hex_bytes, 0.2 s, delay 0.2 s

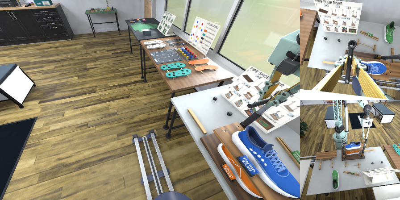R 465 320 295, 29 95 10, 30 0 -95, 18. Base. Head 37 48. Camera 731, 0 74 67, 100 0 0

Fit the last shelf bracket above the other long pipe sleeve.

7BA7FD8E0800800800FFF800800800800800
